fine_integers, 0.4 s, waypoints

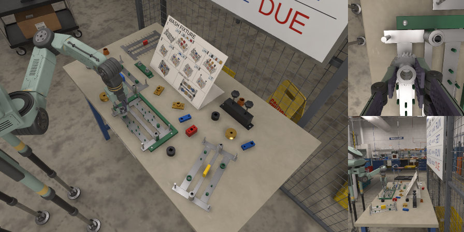R 573 -97 80, 1 0 -100, 100 -3 1, 26. Base. Camera 325 -774 958, 37 45 -81, 76 -64 0
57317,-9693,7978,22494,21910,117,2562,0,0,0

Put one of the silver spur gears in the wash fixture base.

57112,-9816,7560,22485,21899,29,1589,4,-12,-1
